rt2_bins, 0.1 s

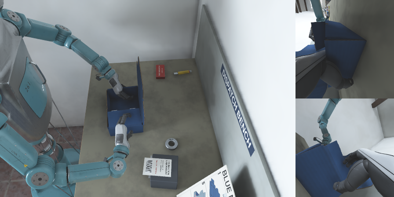R 500 -131 96, 46 74 -49, -7 58 81, 63, tips 15 8 124, 21 87 125, 4 86 125. L 522 116 24, 68 3 -73, -6 100 -2, 32, tips 15 -23 124, 21 -70 126, 4 -70 125. Base. Camera 514 -794 1046, 8 64 -76, 99 -16 -3

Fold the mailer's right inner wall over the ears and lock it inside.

0 127 133 128 118 130 128 88 128 128 128 128 128 128 128 128 128 128 128 128 128 128 128 171 128 128 128 128 128 128 128 128 128 128 128 128
